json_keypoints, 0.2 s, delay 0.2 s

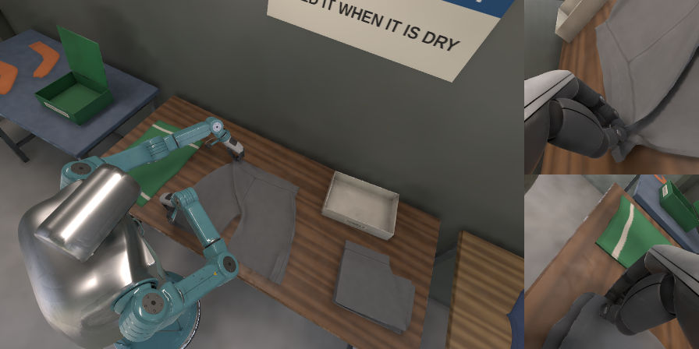R 289 158 53, 0 0 -100, -29 96 0, 0, tips 14 45 121, 17 58 124, 4 58 124. L 681 253 41, 4 4 -100, -64 77 0, 0, tips 17 -45 122, 21 -56 125, 3 -53 124. Base. Camera 170 -467 1166, 41 41 -81, 79 -60 10
{"right": {"points": [288.8, 158.4, 173.3, 291.8, 148.6, 53.3, 286.1, 167.8, 53.3], "thumb": [13.6, 45.2, 121.0], "index": [16.6, 58.2, 123.6], "middle": [3.9, 58.1, 124.2]}, "left": {"points": [676.0, 248.7, 160.5, 674.6, 260.8, 40.7, 687.4, 245.4, 40.7], "thumb": [16.8, -44.9, 122.2], "index": [20.6, -55.9, 125.3], "middle": [3.2, -52.5, 124.2]}, "base": [0.0, 0.0, 0.000]}

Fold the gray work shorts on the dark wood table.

{"right": {"points": [296.8, 142.4, 214.3, 298.6, 134.6, 94.2, 292.8, 153.8, 94.5], "thumb": [20.0, 72.2, 105.6], "index": [20.2, 37.0, 113.7], "middle": [4.8, 47.2, 119.0]}, "left": {"points": [677.3, 242.1, 181.4, 677.0, 254.9, 61.7, 690.1, 239.7, 61.7], "thumb": [20.8, -76.0, 104.0], "index": [19.4, -30.1, 112.1], "middle": [4.6, -42.3, 118.9]}, "base": [0.0, -0.1, 0.000]}
